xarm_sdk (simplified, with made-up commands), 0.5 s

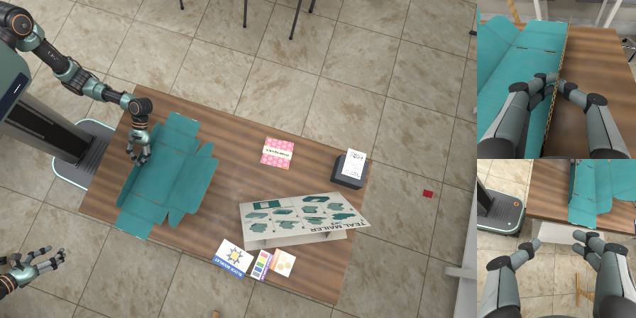R 453 -385 174, 13 67 -73, 93 18 33, 50, tips 0 -34 146, 12 33 146, -12 33 146. L 512 36 55, 20 -79 -58, -98 -21 -5, 0, tips 0 7 144, 12 -5 146, -12 -8 147. Base. Camera 1028 -61 1327, -11 22 -97, 90 43 -1
right.set_servo_cartesian([453.4, -384.6, 173.7, 155.8, -36.8, 116.3])
right.set_gripper_position(335)
right.move_thumb(0.0, -34.0, 145.6)
right.move_index(11.5, 32.8, 146.2)
right.move_middle(-11.5, 32.8, 146.2)
left.set_servo_cartesian([512.1, 36.2, 54.6, -175.2, -54.6, -82.0])
left.set_gripper_position(0)
left.move_thumb(0.0, 7.1, 143.7)
left.move_index(11.5, -4.9, 145.6)
left.move_middle(-11.5, -7.9, 146.6)
base.move(0.0, 0.0, 0.0)

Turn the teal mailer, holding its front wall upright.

right.set_servo_cartesian([452.0, -385.2, 174.0, 155.7, -36.8, 116.3])
right.set_gripper_position(338)
right.move_thumb(0.0, -34.2, 145.7)
right.move_index(11.5, 33.1, 146.2)
right.move_middle(-11.5, 33.1, 146.2)
left.set_servo_cartesian([511.1, 36.3, 44.3, -183.6, -54.5, -79.2])
left.set_gripper_position(2)
left.move_thumb(0.0, -20.7, 125.7)
left.move_index(11.5, 17.5, 132.5)
left.move_middle(-11.5, 18.5, 131.8)
